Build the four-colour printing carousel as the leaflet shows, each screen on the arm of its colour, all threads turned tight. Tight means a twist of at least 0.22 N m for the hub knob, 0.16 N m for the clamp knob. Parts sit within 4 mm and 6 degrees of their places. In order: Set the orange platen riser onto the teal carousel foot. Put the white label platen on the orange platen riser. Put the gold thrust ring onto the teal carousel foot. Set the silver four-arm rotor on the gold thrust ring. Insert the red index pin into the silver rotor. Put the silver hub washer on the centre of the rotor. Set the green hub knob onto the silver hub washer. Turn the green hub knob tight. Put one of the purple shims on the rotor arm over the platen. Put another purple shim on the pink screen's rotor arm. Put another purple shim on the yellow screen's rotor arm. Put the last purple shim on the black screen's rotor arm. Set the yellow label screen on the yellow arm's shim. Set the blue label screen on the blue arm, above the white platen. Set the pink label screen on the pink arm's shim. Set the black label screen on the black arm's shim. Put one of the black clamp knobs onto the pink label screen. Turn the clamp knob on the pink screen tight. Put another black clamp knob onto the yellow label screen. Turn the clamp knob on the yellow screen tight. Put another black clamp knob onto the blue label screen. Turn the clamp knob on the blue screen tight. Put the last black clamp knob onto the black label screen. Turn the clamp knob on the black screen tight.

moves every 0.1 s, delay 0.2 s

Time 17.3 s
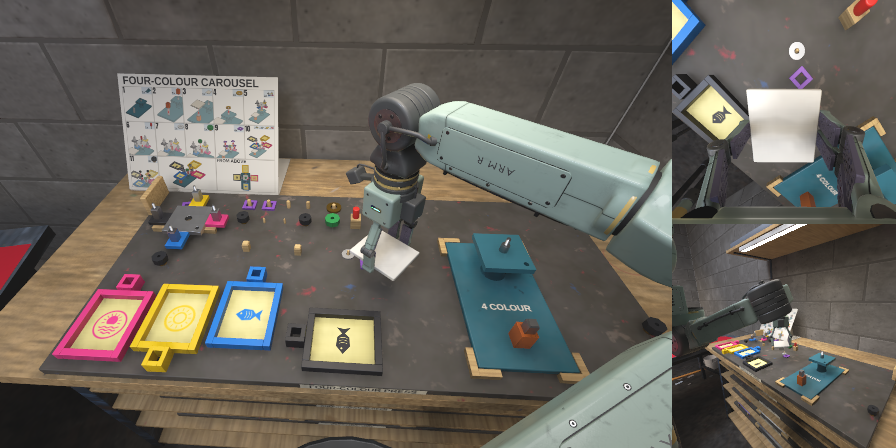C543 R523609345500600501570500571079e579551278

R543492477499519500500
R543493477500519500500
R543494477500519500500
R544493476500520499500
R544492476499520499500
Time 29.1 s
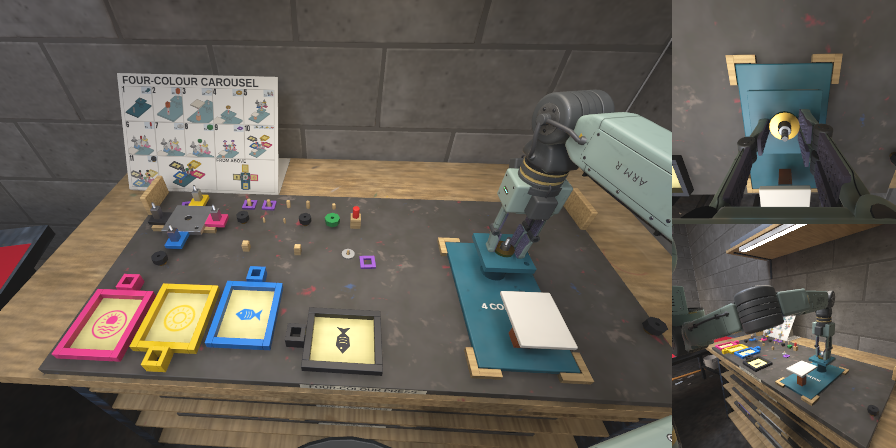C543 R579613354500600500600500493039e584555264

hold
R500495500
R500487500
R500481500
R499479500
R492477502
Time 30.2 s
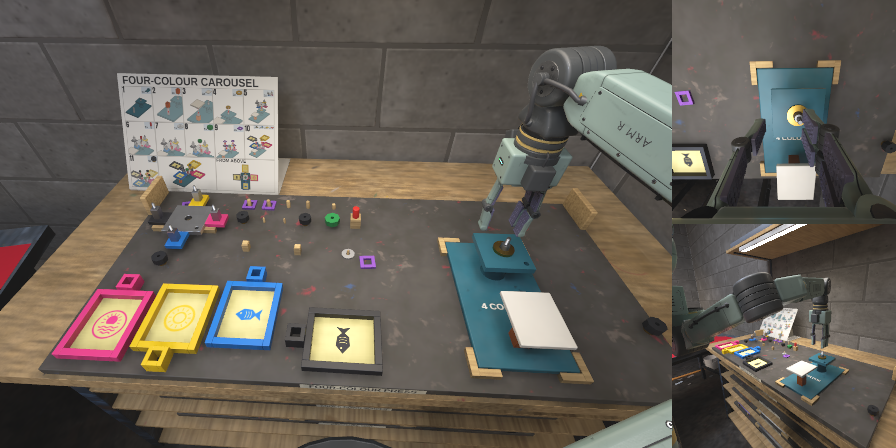C543 R571600356500600500600500493046e581548267

R444503514e492505527
R444504514e490504528
R444503514501499500500
R444503514501499500497e485505533
R444504513e485513536
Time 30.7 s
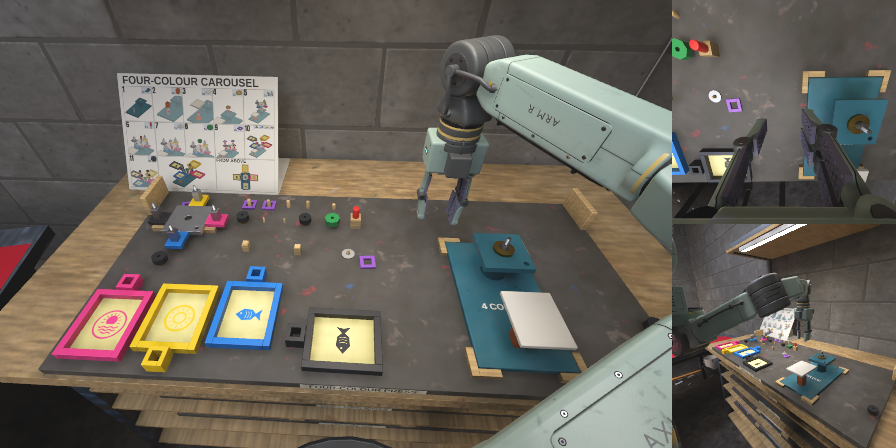C543 R543600363500600499600500493043e576548280

R445504514
R444504514
R446503513
R446503513500500501497
R445503514
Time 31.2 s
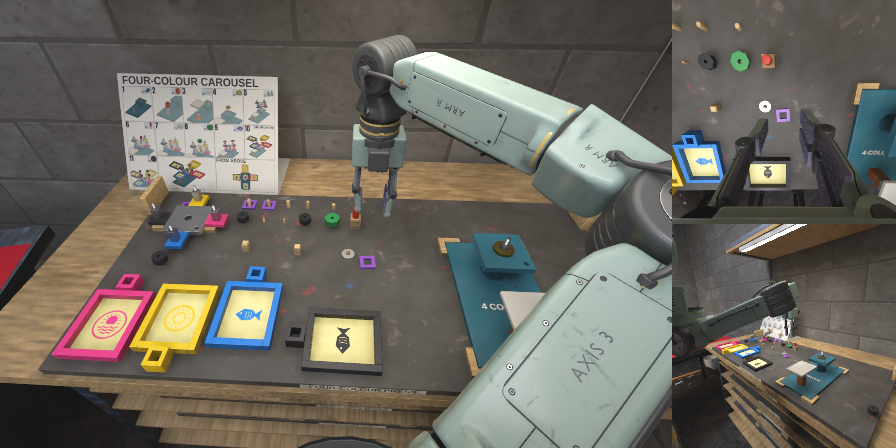C543 R514602370501600500600499494040e566550298

R443504514
R444504514
R444503514
R445503514
R445503513501500500497
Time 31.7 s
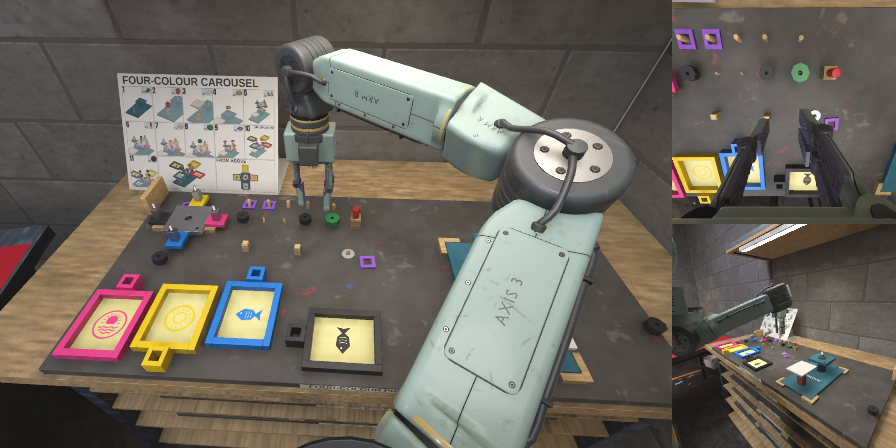C543 R485603377500600499600500494037e549550314

R444504513
R444504514501500500496
R445504514
R445505514
R445509514
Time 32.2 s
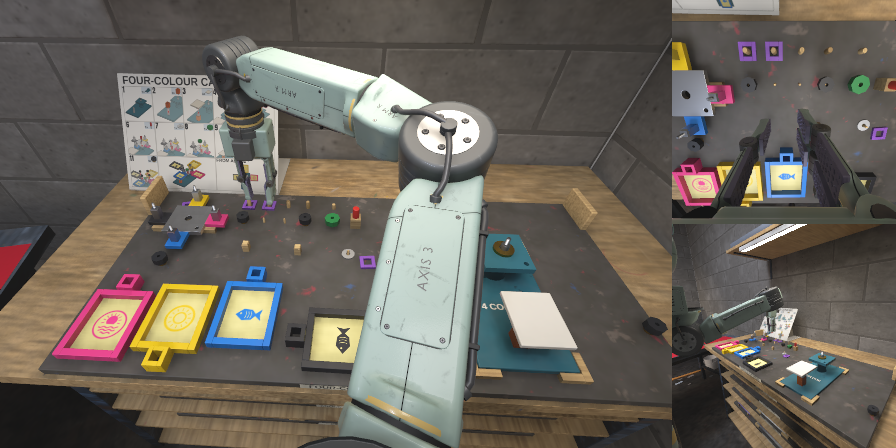C543 R457605384500600500600500494033e525551327

R452514512
R466520509
R480519505501499501500
R492512503
hold
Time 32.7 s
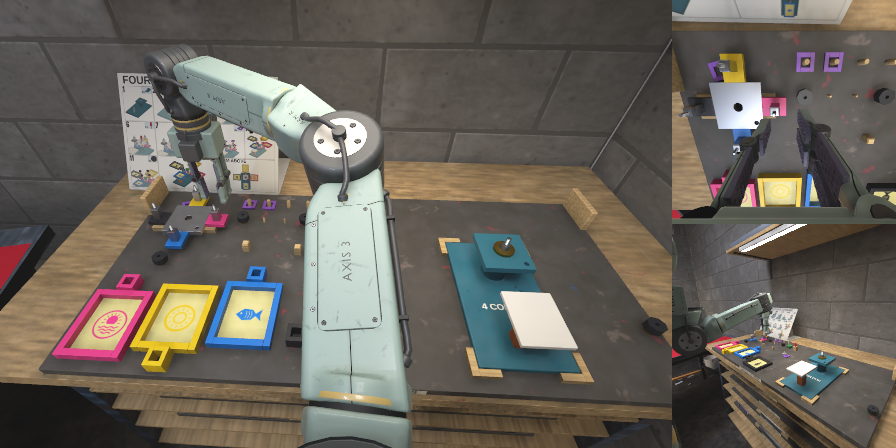C543 R432611390500600500600499494033e500557332

R501499500500500500500
hold
hold
R500510501
R499519501
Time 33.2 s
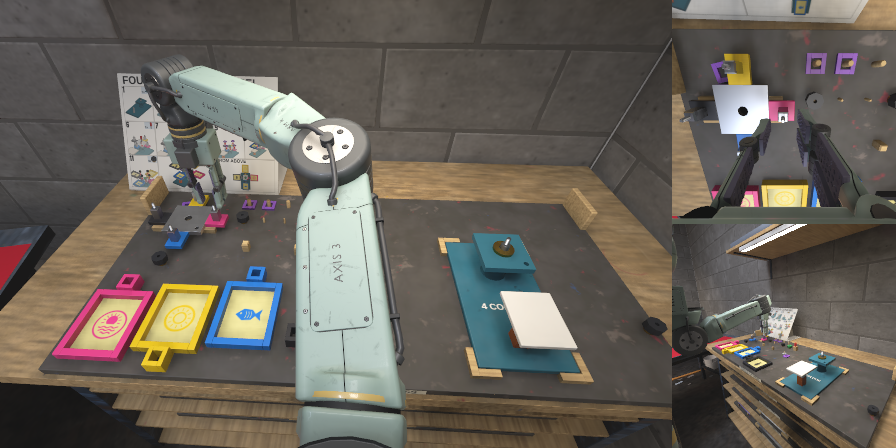C543 R430614391500600500600500495033e498559333

R499525500
R500523500
R501520500
R500515500
R500508500
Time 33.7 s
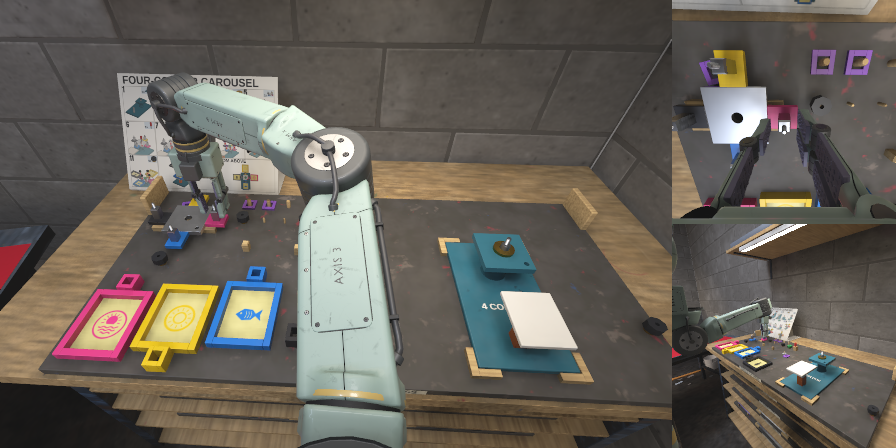C543 R429622391500600500600500495033e499563334

hold
hold
R500499500500500500467
hold
hold
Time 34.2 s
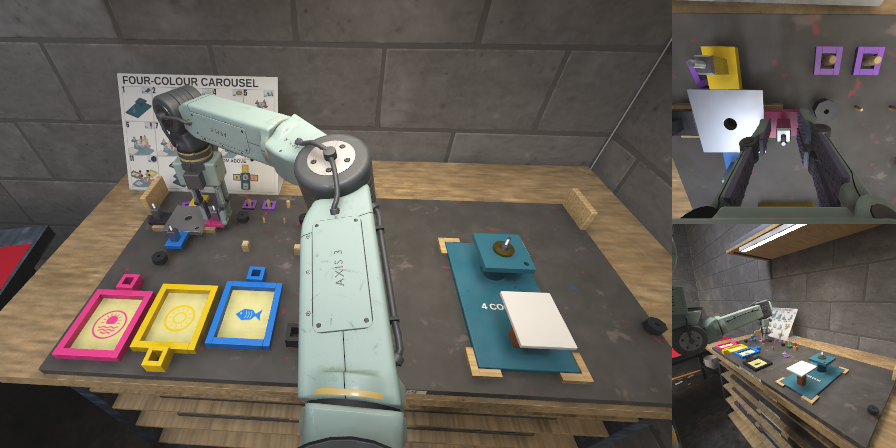C543 R430626391500600500600500495033e499564334

hold
hold
hold
hold
hold
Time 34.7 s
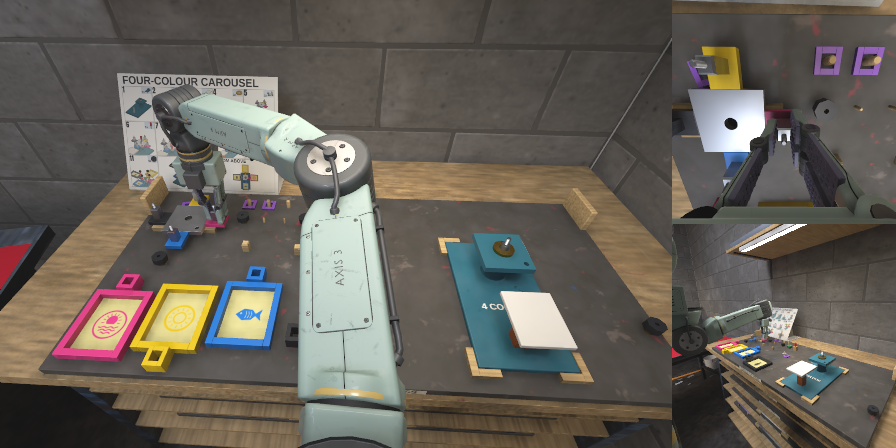C543 R430626391500600500600500495016e499564334

hold
hold
R502488499
R507477498
R523470495
R539471491
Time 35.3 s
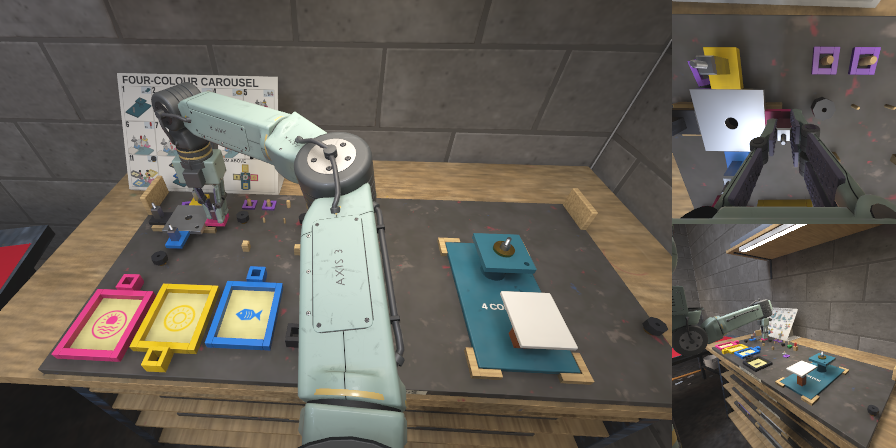C543 R430624391501600500600499495016e500564334

R552479489
R555485488
R557489487
R556489486
R556490487
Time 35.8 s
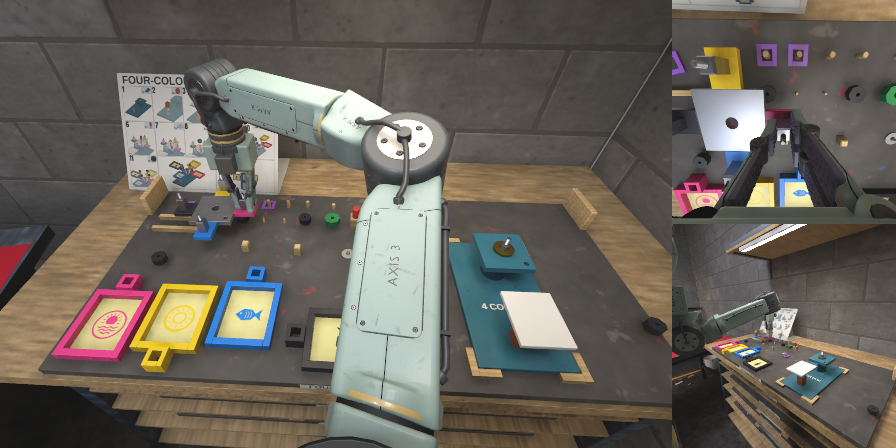C543 R452614386501600500600499495016e519556330

R557489487
R556489487
R557489487
R556489487e541500471
R557489487
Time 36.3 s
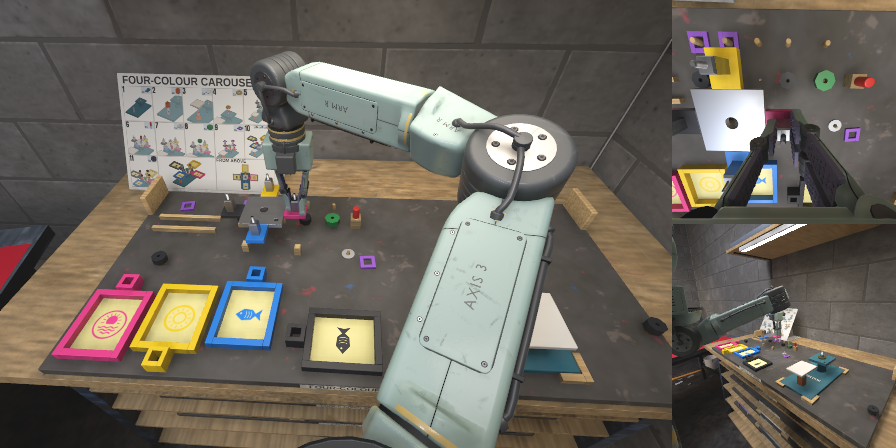C543 R481609379501600500600499495016e544551318

R556490487
R557490487
R554490487
R556489487
R556490487
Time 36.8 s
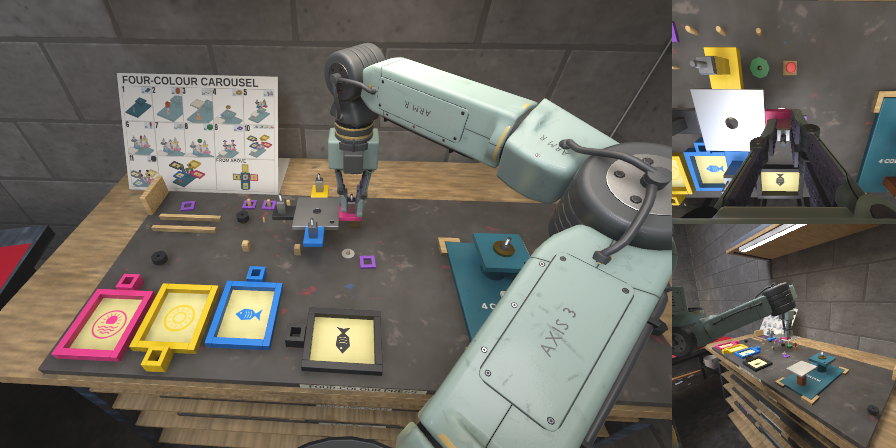C543 R510604373501600500600499495016e562550303

R556490488
R556490488
R555490488
R555490487
R555489487
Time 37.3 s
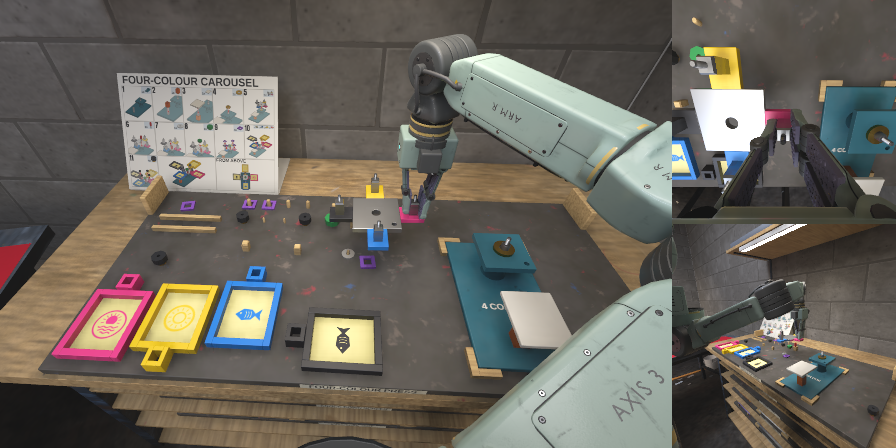C543 R539600366501600500600499495016e574550286

R555490487
R556490487
R556492487
R556493487
R555497488
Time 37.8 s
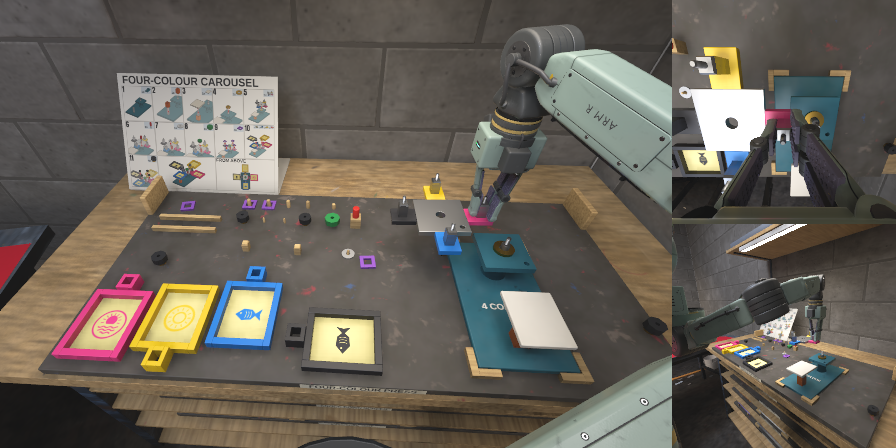C543 R567595360501600500600499495016e580551273

R555501488
R545509490
R533514492
R516511496
R505502499
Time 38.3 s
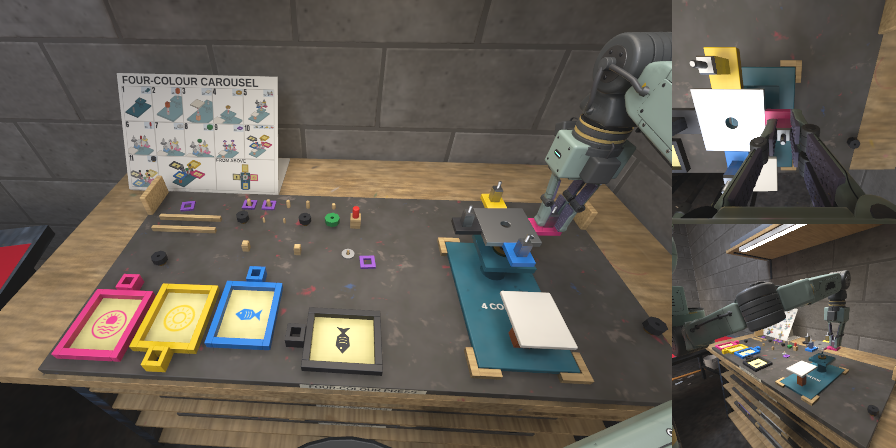C543 R594597354501600500600499495016e583554266

R499498500
R499498500500500502500
hold
hold
hold
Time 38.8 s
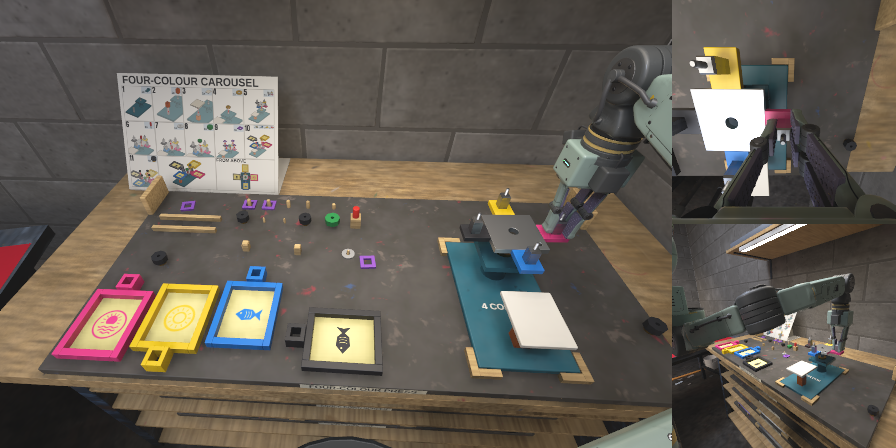C543 R597599353501600500600499495016e584555265

hold
hold
R499497499
R499497499500500502500
hold
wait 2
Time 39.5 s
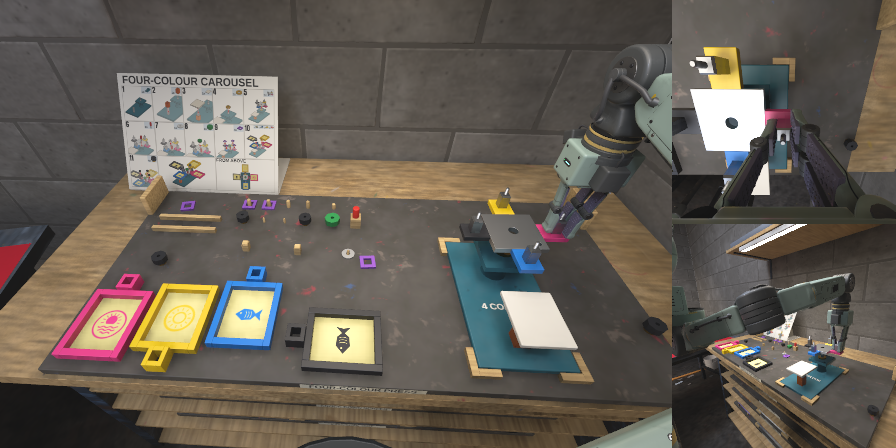C543 R596599353500600500600500495016e584555265

R500503500500500502500
R500507500500500504500
R500509500
R500509500
R500510499
R500511499
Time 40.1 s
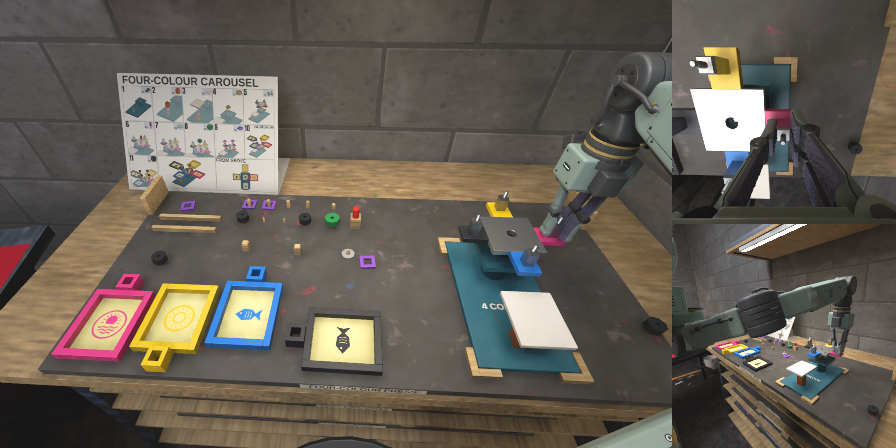C543 R596602353497600499600503495016e585557266

R499511500
R499509500
hold
R500500500
hold
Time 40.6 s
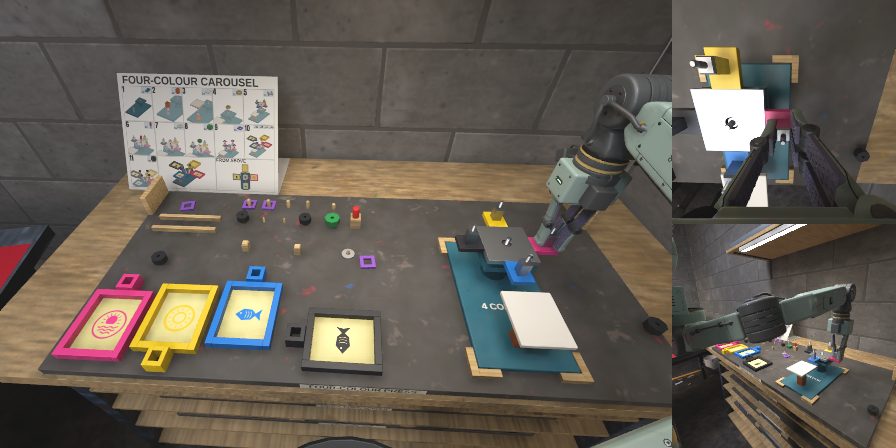C543 R596608353498600499600502495016e586560265

hold
R500500500500500500510
R500500499500501500508
R500500499
hold
R500496500
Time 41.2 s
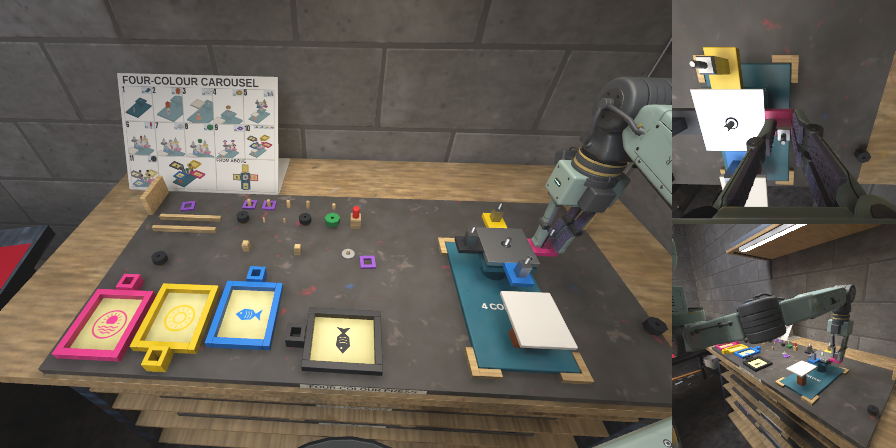C543 R596609353498600500600502494024e586561265

R500488500
R500481500
R500479500
R498478501
R496475502
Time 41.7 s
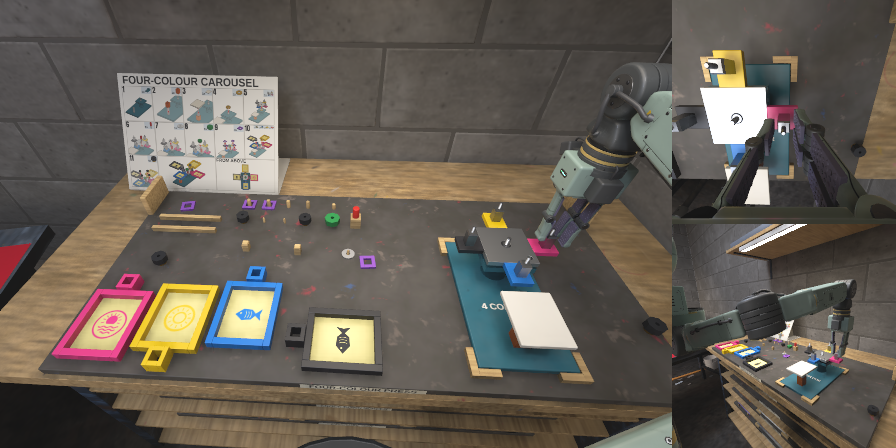C543 R596603353497600500600503494024e585559265

R485476506
R469481514
R455488521500500499503
R449494523
R448498522
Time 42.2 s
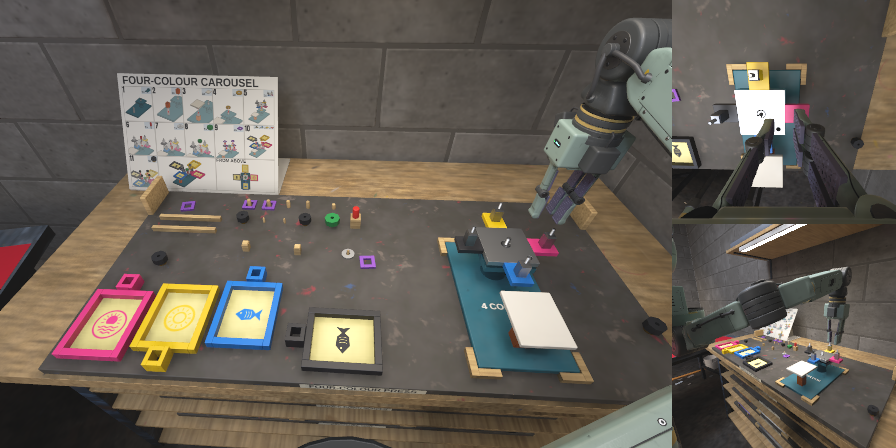C543 R588593357497600500600503494024e582553269

R450502522
R449506523
R450511523500500500500
R452514521
R451516522501500500503
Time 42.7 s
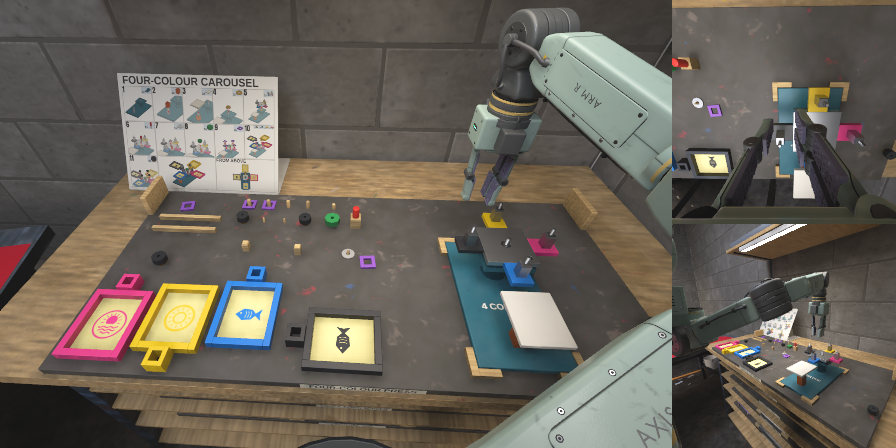C543 R561593369498600499600501494027e577550280

R451516522
R451516522500500500500
R453515521
R451516522
R453518521501500499500
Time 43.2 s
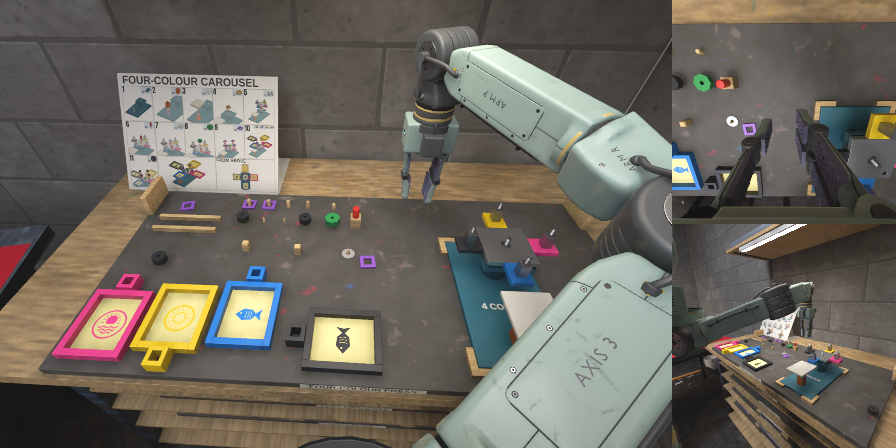C543 R536601380499600499600501494030e570552295

R454521521
R460524517501501500503
R471527512501501500503
R484522507
R493512503
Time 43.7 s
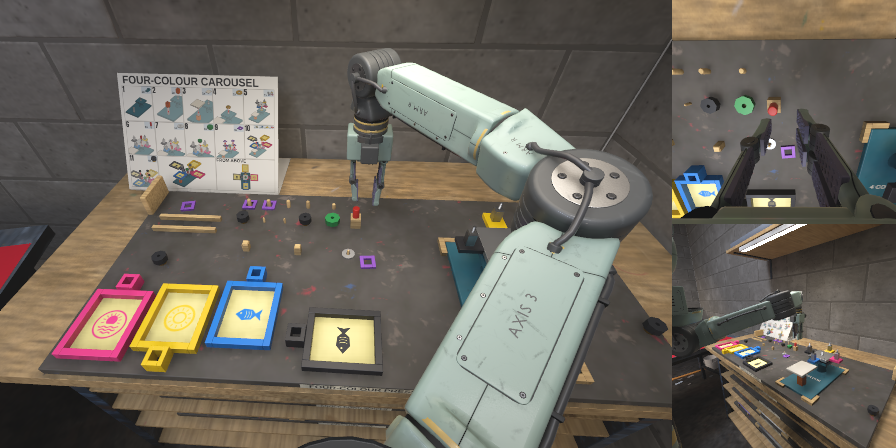C543 R514612390500600500600500493033e558556310

R499502501
hold
hold
hold
hold
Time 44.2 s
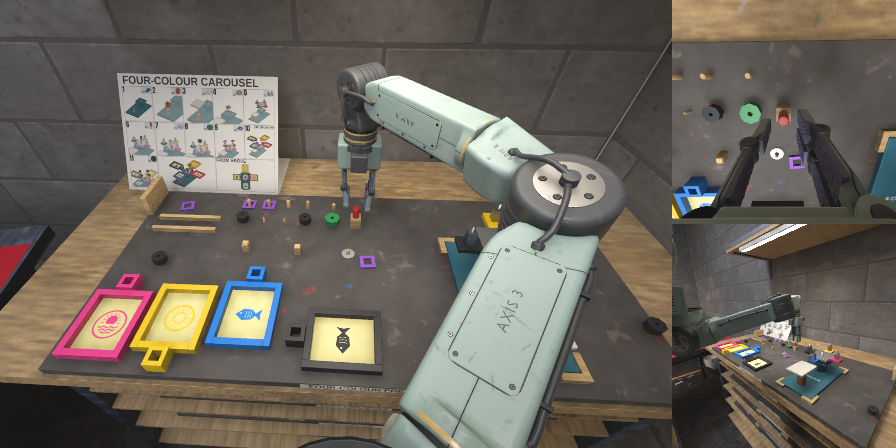C543 R511616391500600500600500493033e556559313

hold
hold
R501500500
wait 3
R499509501
R499518501
R499520500
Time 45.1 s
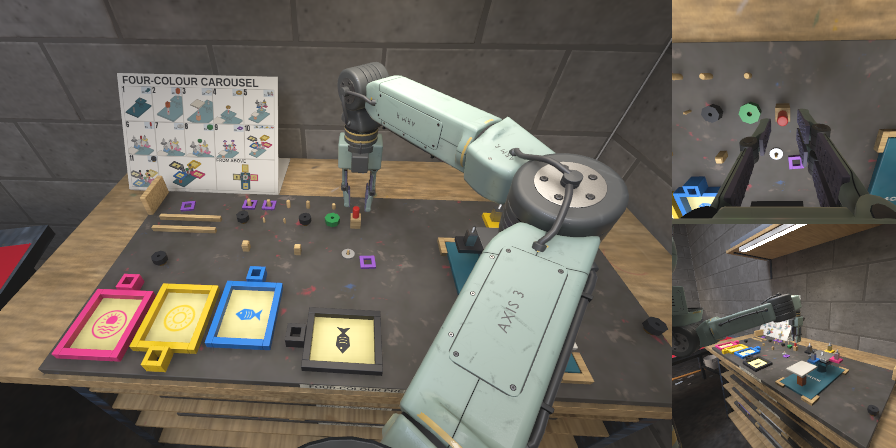C543 R511616391500600500600500493033e556559313

R500514500
R500507500
hold
hold
R500499500500500500467
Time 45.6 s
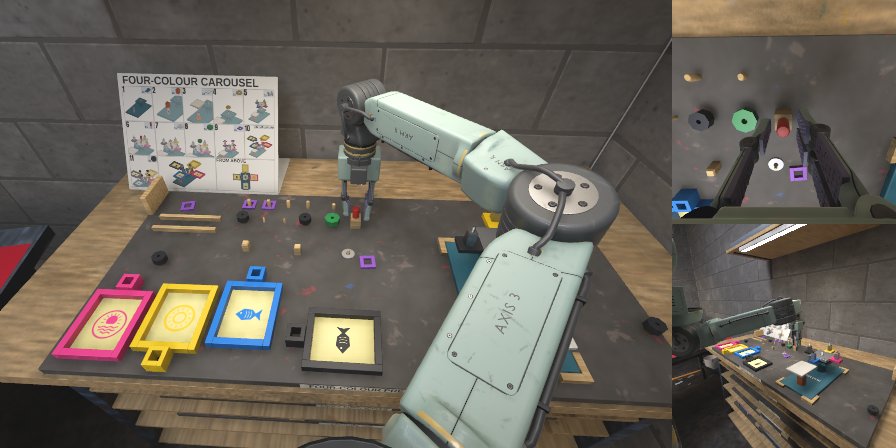C543 R511623392500600500600500493033e556562313

hold
hold
hold
hold
hold
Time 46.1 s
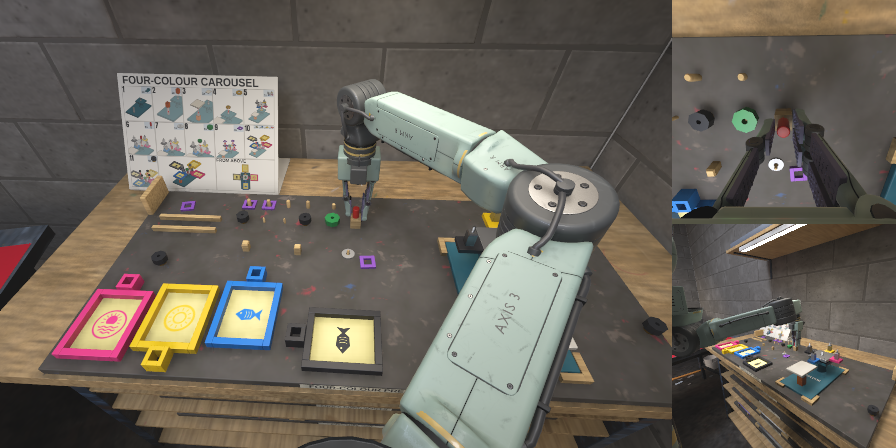C543 R511623392500600500600500493019e556562313

hold
hold
hold
hold
R500492500
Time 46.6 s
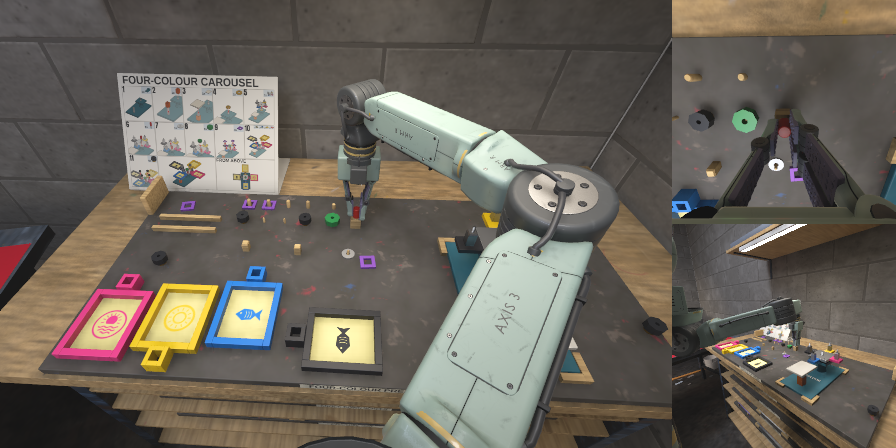C543 R511623392500600500600500493013e556562313

R500482499
R504473497
R509469494
R523469487
R533470480
R541472476e525490471
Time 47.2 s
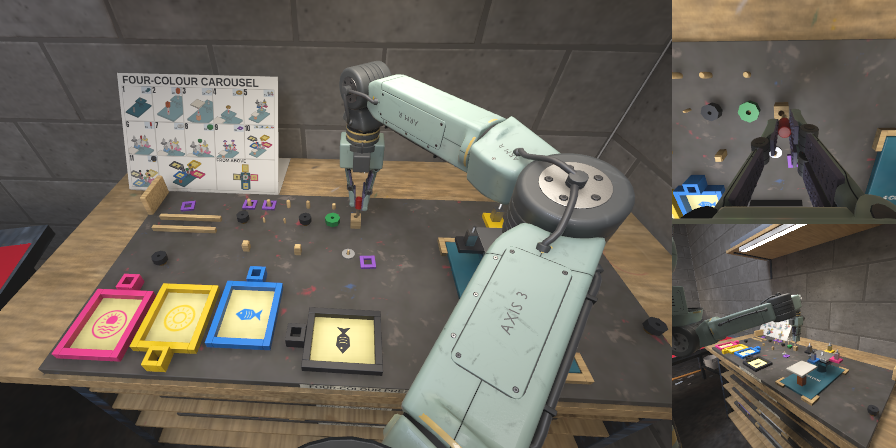C543 R512614390500600501600500493013e557557311

R542473475
R541475475
R542475474
R542475475
R543475475
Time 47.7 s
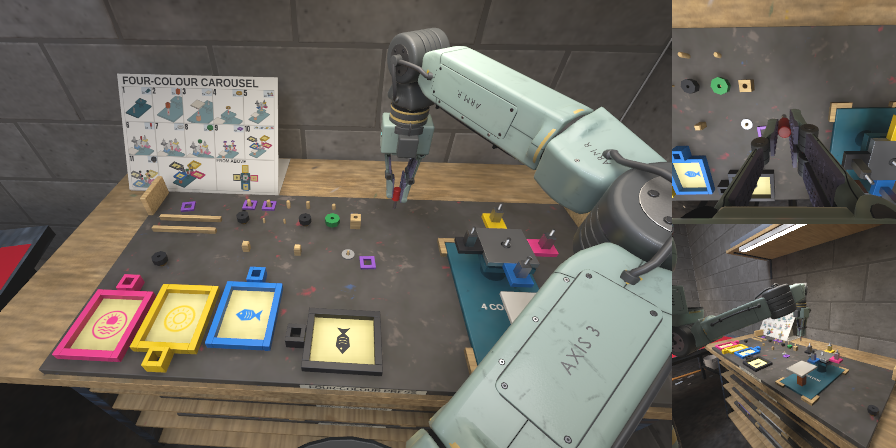C543 R532600379500600501600500493013e568552297

R542475475
R543476474499500500500
R543482474
R544489474
R545500473
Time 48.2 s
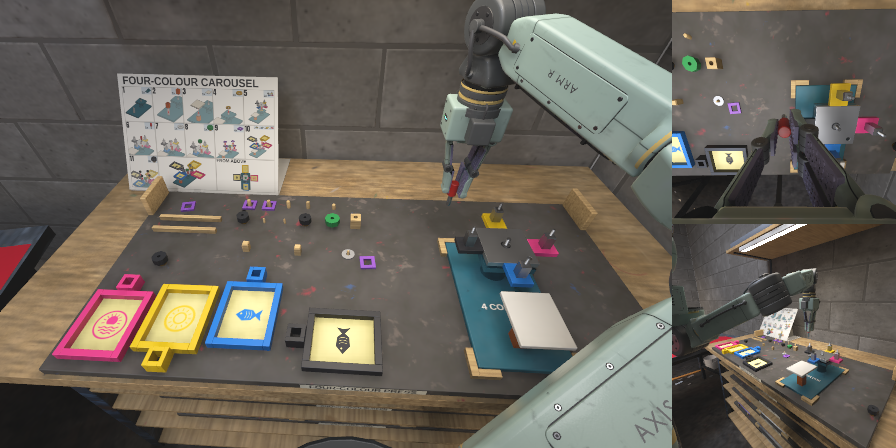C543 R554587366500600501600500493013e576547280

R546510472
R543521474
R539526477
R532529482
R522527487
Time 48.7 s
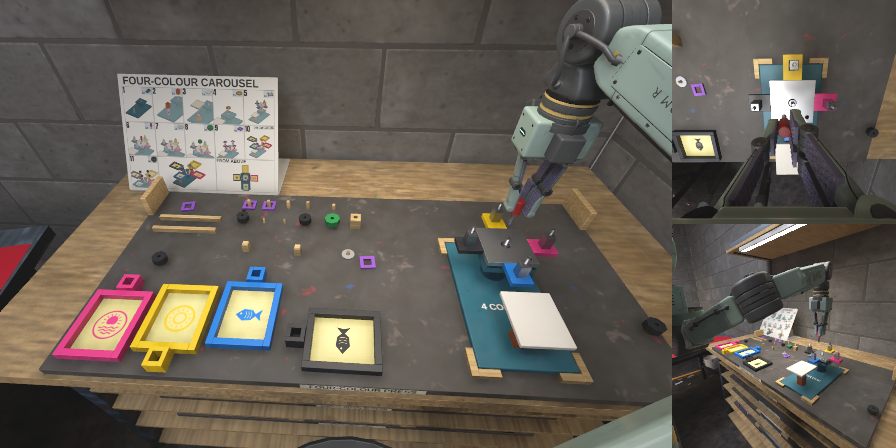C543 R577588352500600500600500493013e582550264

R511518493
hold
hold
hold
R500505500
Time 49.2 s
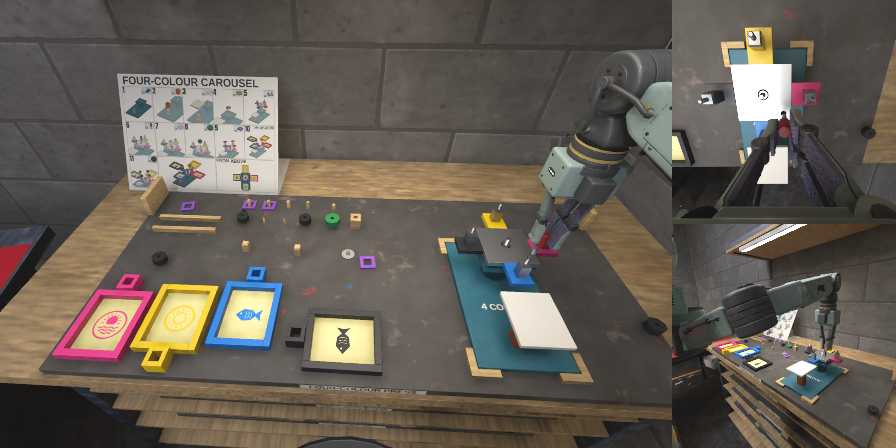C543 R587599346500600500600500493013e586556257

R499510500
R499513500
R499512500
R500511500
R500510500
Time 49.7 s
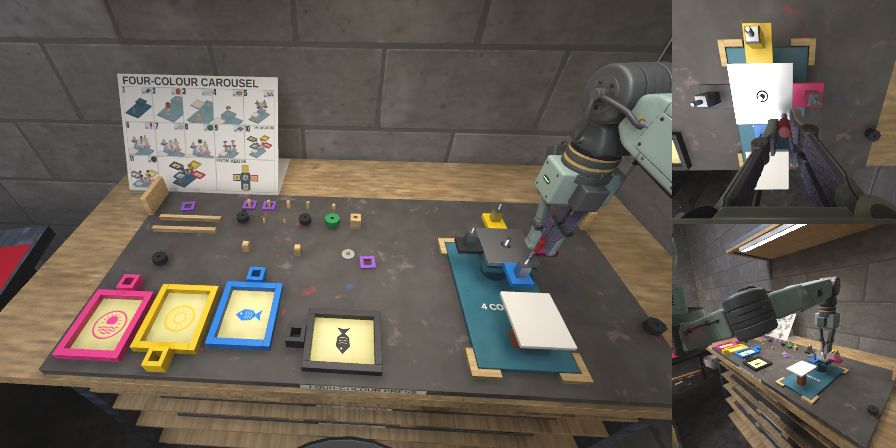C543 R586603346500600500600500493013e586557257

R500510500
R500510500
R500507500
hold
hold
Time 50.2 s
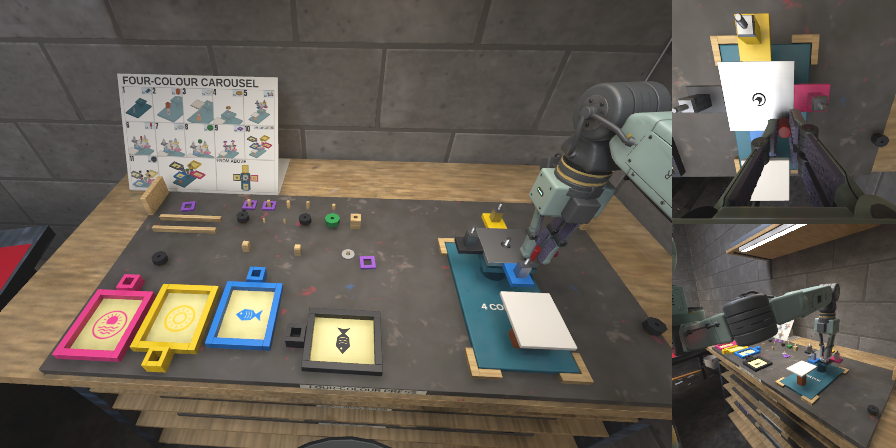C543 R586608346500600500600500493013e587560257

hold
R500500500500500500510
hold
hold
hold
R500495500
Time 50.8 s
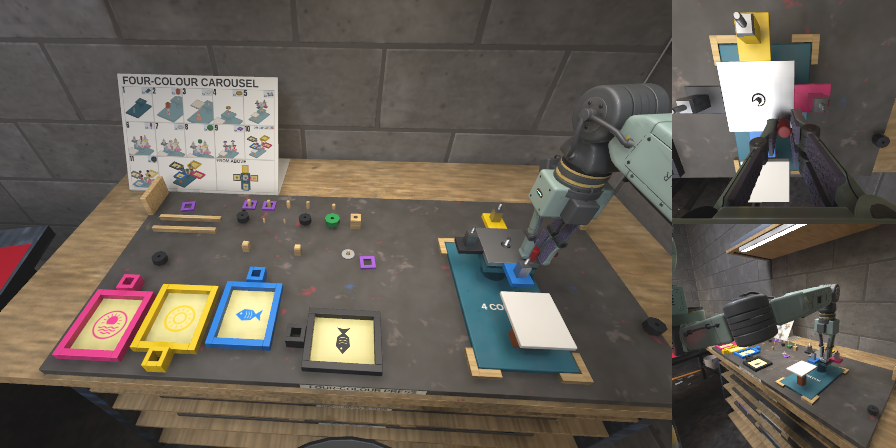C543 R586608346500600500600500493019e587560256

R500487500
R496477502500498500500
R488470504500494500500
R474469507500489500503
R460473511500485500500
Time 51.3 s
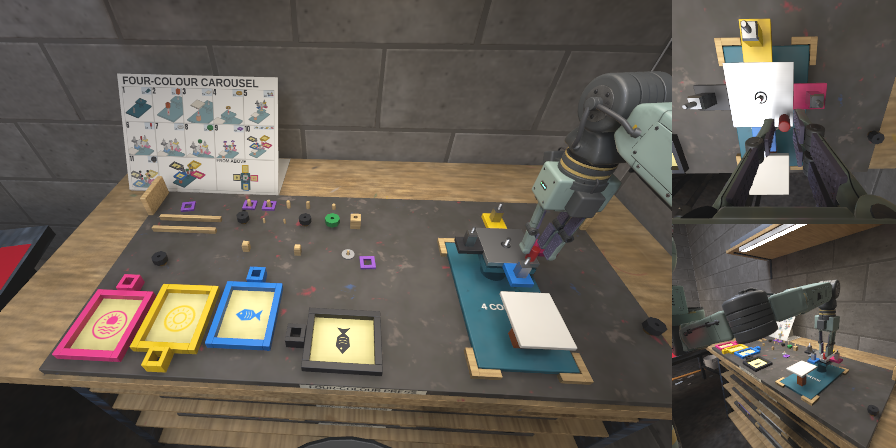C543 R586603346500600500600500494024e586558257

R449482514500482500506
R445492515500482500500
R443499515500482500500
R444502515500482500500
R444508516500481501505
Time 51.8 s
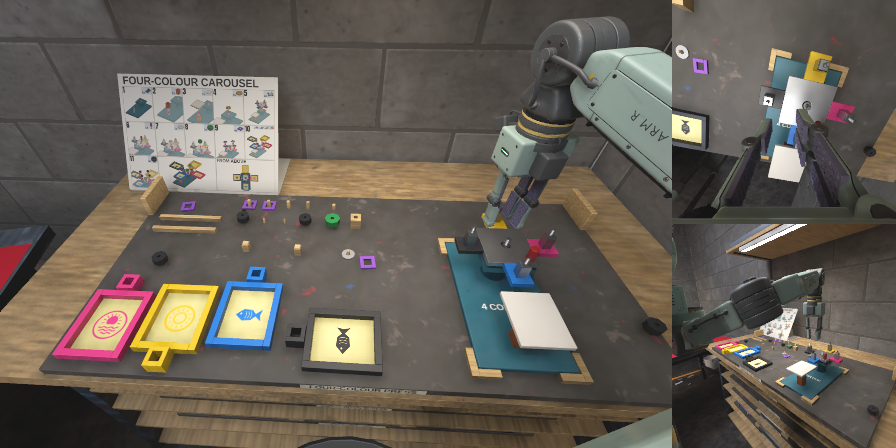C543 R566592352500600500598500520030e583552265

R448517515500481501500
R451526513500482500504
R451530513500482500500
R452531513500482501500
R454531513500482501500
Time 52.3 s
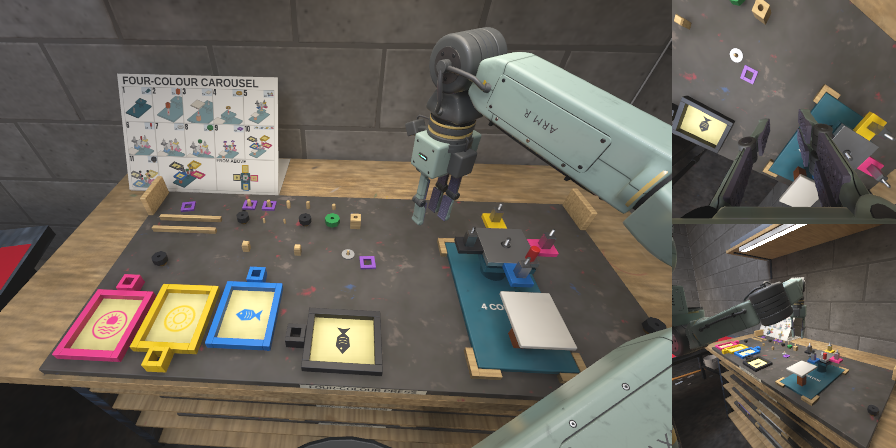C543 R538598359501600500586499550037e578553280

R453534512500482501505
R454536513500482500500
R463536510500484500500
R473535507501487500500
R485527504501492501500
